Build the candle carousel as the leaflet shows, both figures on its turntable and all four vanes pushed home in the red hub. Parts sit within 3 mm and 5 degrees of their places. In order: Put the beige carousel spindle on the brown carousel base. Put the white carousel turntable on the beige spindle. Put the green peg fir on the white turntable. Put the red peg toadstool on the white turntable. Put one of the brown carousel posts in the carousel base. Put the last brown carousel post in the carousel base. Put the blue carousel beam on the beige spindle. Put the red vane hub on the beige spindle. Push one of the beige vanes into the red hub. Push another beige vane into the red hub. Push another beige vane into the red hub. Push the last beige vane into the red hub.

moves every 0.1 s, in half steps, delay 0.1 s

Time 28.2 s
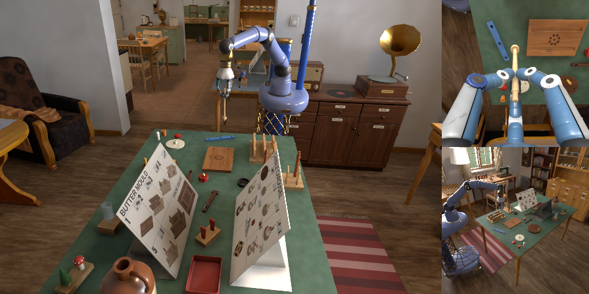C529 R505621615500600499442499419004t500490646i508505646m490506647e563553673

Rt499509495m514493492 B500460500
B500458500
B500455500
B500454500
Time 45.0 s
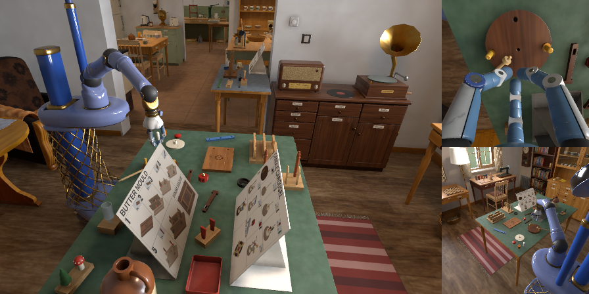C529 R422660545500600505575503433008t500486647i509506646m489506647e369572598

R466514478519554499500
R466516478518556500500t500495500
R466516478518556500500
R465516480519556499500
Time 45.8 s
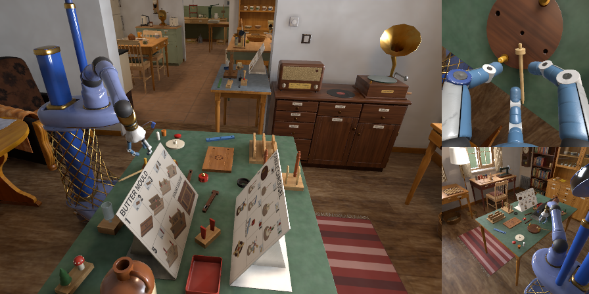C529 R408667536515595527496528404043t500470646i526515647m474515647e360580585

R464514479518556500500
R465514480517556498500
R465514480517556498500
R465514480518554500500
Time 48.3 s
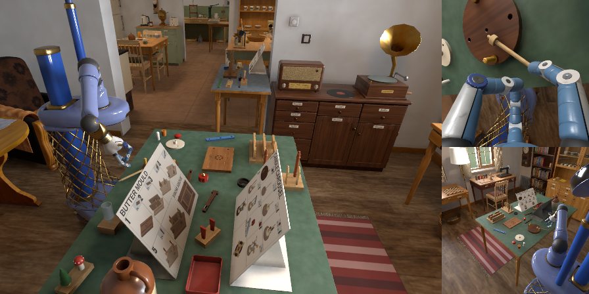C529 R393674527542587527428550452027t500506630i526515647m474515647e346579577

R502508501t500511490
R505528503t500511490
R509544505t500510489
R509548505500498500500t500509489
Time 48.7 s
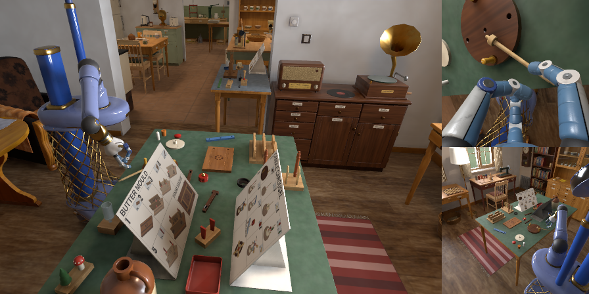C529 R393677527542587527428550452036t500518619i526515647m474515647e347581577

R509548505t500507491
R507544504t500504493
R505540503t500502495
R504536505t500501496
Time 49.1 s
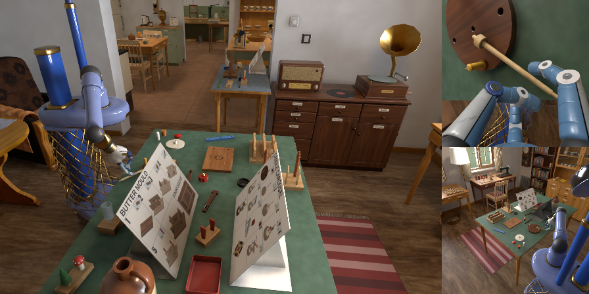C529 R395687528541587528428550451042t500528606i526515647m474515647e348588575

R504530505
hold
R500504500
hold
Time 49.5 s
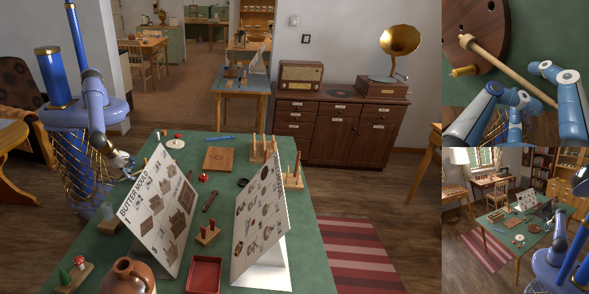C529 R396693529541587528428550452043t500529603i526515647m474515647e349592574

hold
Ri495497501m505497501
hold
hold
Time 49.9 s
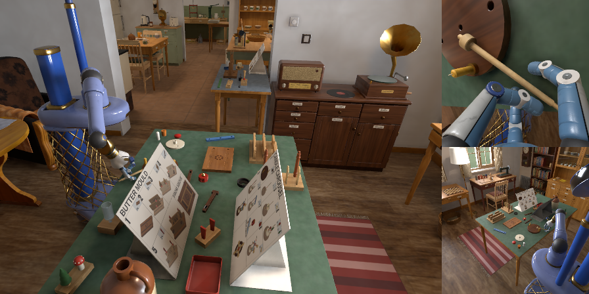C529 R396693528541587528428550451041t500529602i525514647m475514647e349592574

Ri495497501m505497501
Ri494497500m505497501
Ri494496499m506497500
Ri493496498m507496498
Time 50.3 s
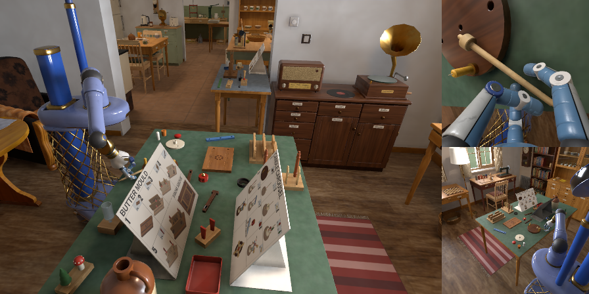C529 R396693528541587528428550451032t500529602i519511649m481511648e349592574

Ri493496498m508495498
Ri493496498m508495498
Ri493496498m507496498
Ri493497498m509496496
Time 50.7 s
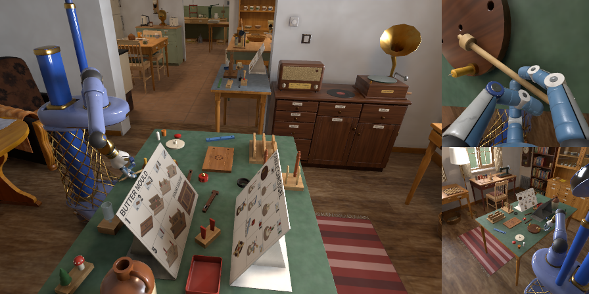C529 R396693528541587528428550451021t500529602i512506647m489506647e349592574

Ri491498497
R500496500
R500484500t500499498m507499497
R500472500t500499499
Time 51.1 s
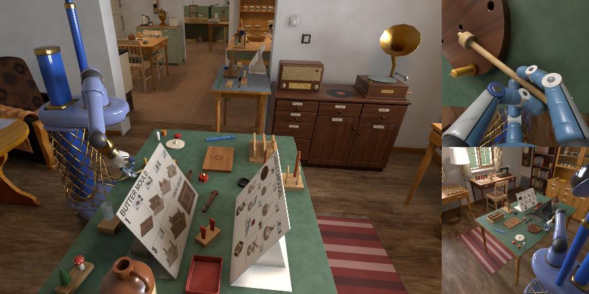C529 R396693528541587528428550451018t500529602i511504647m489504647e349592574

R500466500t500499499
R500468500
R500480500
hold
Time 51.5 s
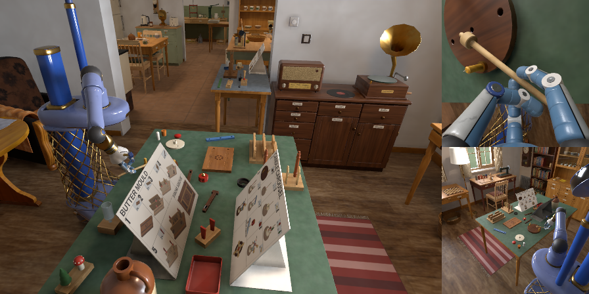C529 R396687528541587528428550451018t500528601i511504647m489504647e349587575

hold
hold
R499474502
R502444501
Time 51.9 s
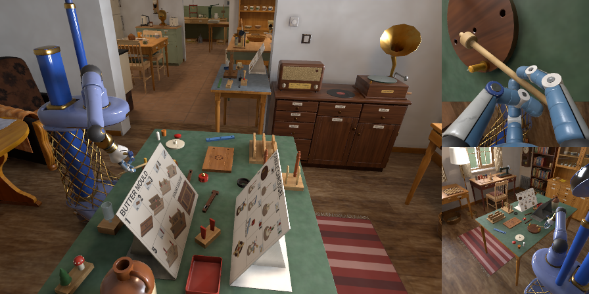C529 R396685528541587528428550452017t500527601i511504647m489504647e349587575

R504414502496498503500
R508398506491496509500
R521412516475492521500
R534440525461486531500
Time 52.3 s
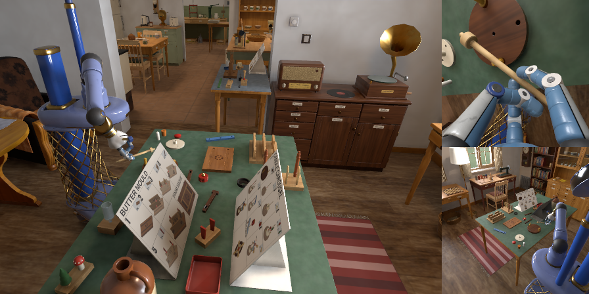C529 R397669529539589525427546449017t500528601i511504647m489504647e349575581

R542464528455482538500
R540480528455482539500
R539492529453484538500
R539498529453482538500
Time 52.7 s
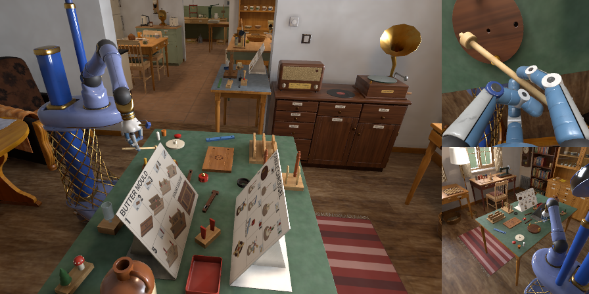C529 R404660534510599494428503430017t500528601i511504647m489504647e363562600

R540500528453482538500
R540502528450484539500
R541504530450482539500
R541504530451482538500
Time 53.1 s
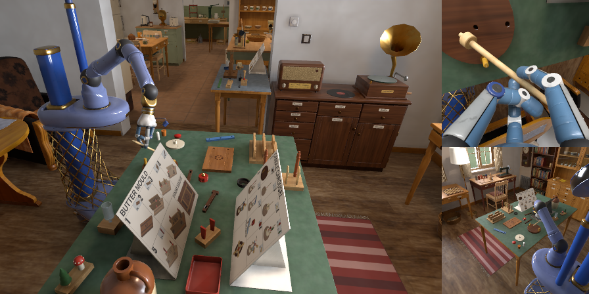C529 R412660539486591460443459429017t500527601i511504647m489504647e379565621

R539504529451482538500
R537504528450482539500
R535504527451484538500
R534506525455484535500
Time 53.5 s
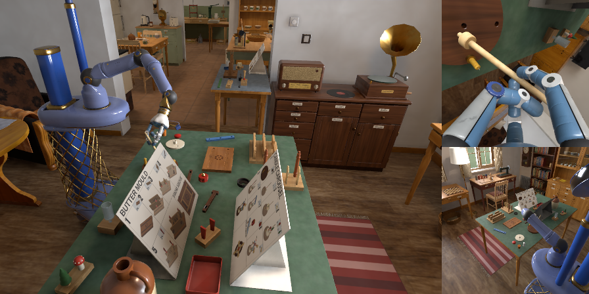C529 R420659544471565429468424444017t500528601i511504647m489504647e392581644

R526510518466488527500
R516512513477492517500
R506510505486496509500
hold
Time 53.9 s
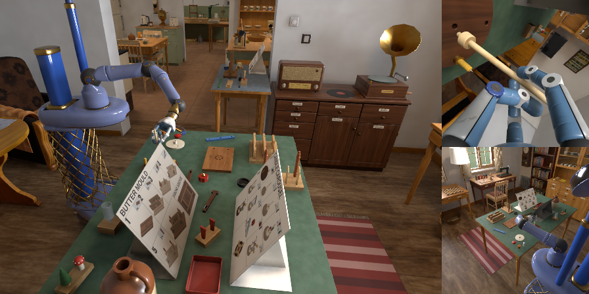C529 R424661547468542415486409460017t500527601i511504647m489504647e396599656

hold
R500500500
hold
R500508500497500501500
R501514498495500502500
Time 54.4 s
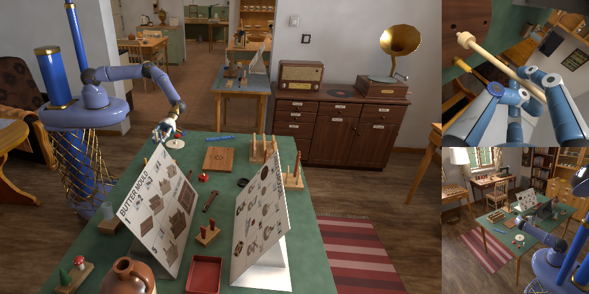C529 R425661547467541415486409461017t500528601i511504647m489504647e396601657

R501516498494500503500
R501516498494500503500
hold
hold
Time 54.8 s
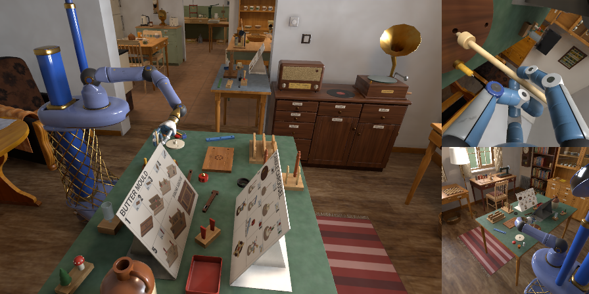C529 R425664547467536413488407466017t500528601i511504647m489504647e397606657

hold
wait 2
R500500500
R500506500
R500512500
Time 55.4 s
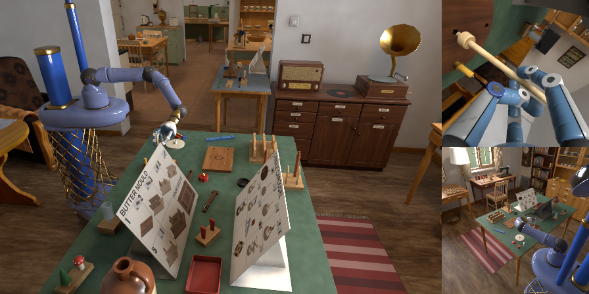C529 R425664547467536413489407466017t500528601i511504647m489504647e397607657

R500512500
R499512502
R499512502
R500512500
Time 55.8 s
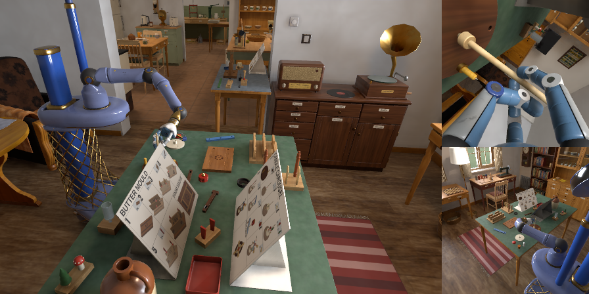C529 R425667547467536413489407466017t500528601i511504647m489504647e397608657

hold
hold
hold
R500502500t500500498i505503500m495503500
hold
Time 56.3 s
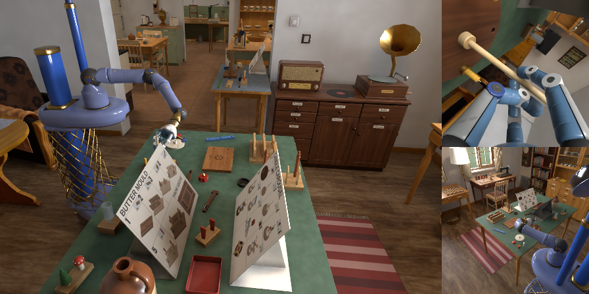C529 R425669547467536413489407466017t500527601i511504647m489504647e397610656

hold
Ri505503499m496503499
Rt500500501i504503499m496504499
Ri504504499m496504499
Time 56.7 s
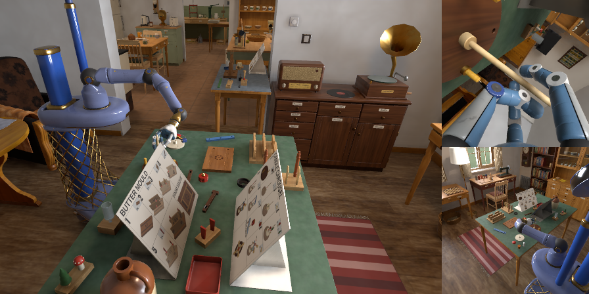C529 R425669547467536413489407466025t500528599i516507647m485507646e397610656

Rt500500502i505504500m495504500
Rt500501502i506504500m494504500
Rt500501503i507504501m493505501
Ri507504501m493505501
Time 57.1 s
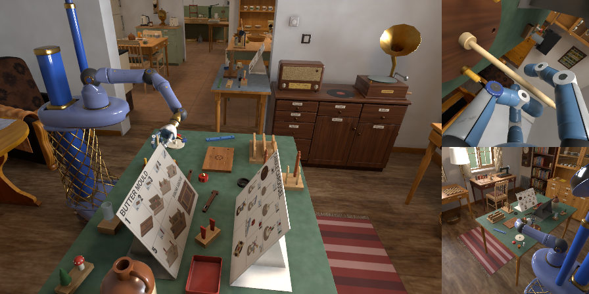C529 R425669547467536413489407466035t500528601i521512646m479512646e397610656

Ri506504501m494504501
Rt500500499i504503500
R501498503t500500499
R506490519
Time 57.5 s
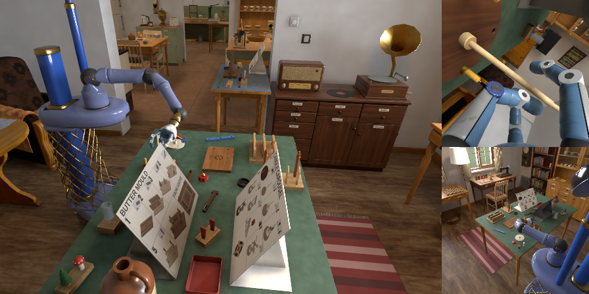C529 R425669547467536413489407466047t500529603i529516647m472516647e397610656

R514482539
R520478553
R522476557
R521478551
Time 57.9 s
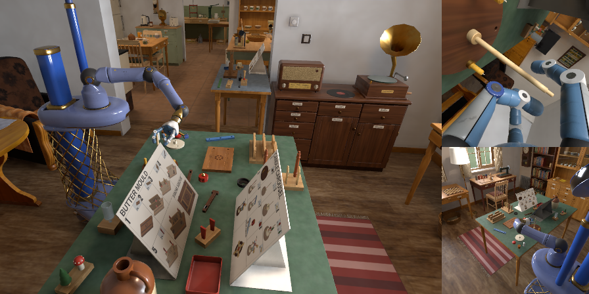C529 R427666555467536413489407466048t500529602i529517647m471517647e396607661

R516484542
R509490523
hold
hold
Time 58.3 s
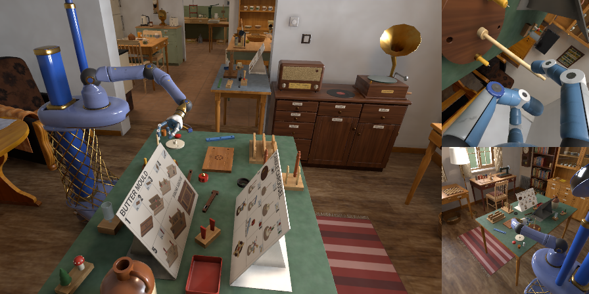C529 R431662564467536413489407466048t500529602i529517647m471517647e395605666

hold
R500486500
R500474500
R500472500
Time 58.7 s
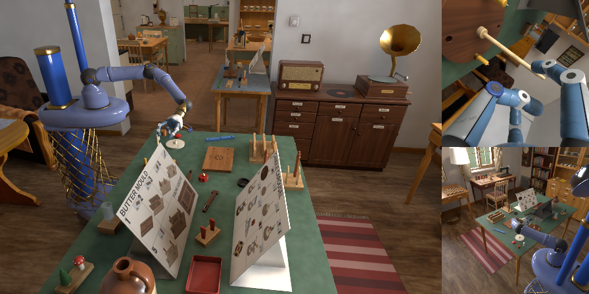C529 R431661563467536413489407466048t500529602i529517647m471517647e395604666

R500474500
R500484500
hold
hold
